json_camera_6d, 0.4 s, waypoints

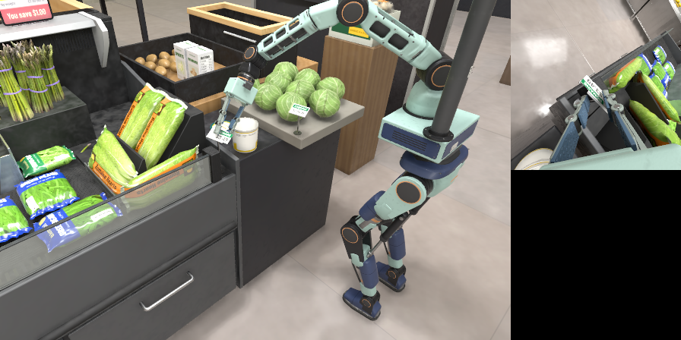R -112 -137 1241, -40 92 -1, -75 -34 -57, 32. Camera 1584, 0 -81 -58
{"arm": {"position": [-0.112, -0.137, 1.241], "rotation": [0.522, 0.219, -0.825, -0.753, -0.337, -0.565], "gripper": 0.032}}

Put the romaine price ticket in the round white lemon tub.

{"arm": {"position": [-0.096, -0.126, 1.226], "rotation": [0.716, 0.289, -0.635, -0.568, -0.287, -0.771], "gripper": 0.031}}
